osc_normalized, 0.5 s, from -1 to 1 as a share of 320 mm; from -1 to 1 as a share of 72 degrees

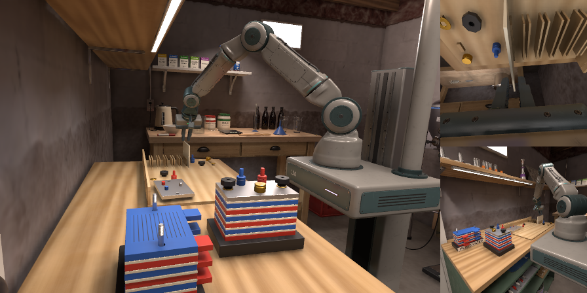R 473 -516 993, 1 -55 -84, 100 2 0, 15. Base. Camera 680 756 1180, -28 -95 -17, -96 27 4

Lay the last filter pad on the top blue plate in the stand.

[0.000, 0.002, -0.075, -0.006, 0.000, -0.002, 0.73, 0.000, 0.000, 0.000]
